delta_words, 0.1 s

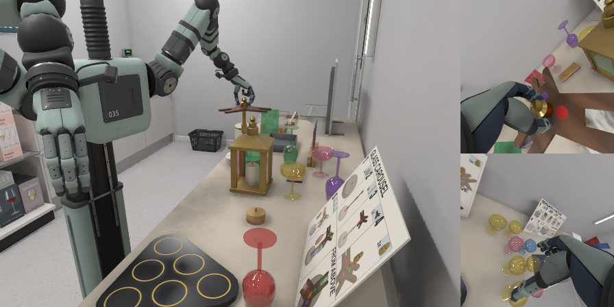R -214 165 395, -1 100 0, 46 0 -89, 81, tips 13 -10 103, 18 89 104, 3 90 105, -11 90 102. L 55 236 1326, 0 100 0, -99 0 16, 34, tips 12 -16 104, 20 -63 105, 5 -63 105, -8 -35 50. Base. Camera 513, 0 33 94, 100 1 0

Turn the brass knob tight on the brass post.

R left 1 L left 1 up 1 tipaway 1 ccw 25 open 1t500500500i500501500m500500500r500501504 B500500500
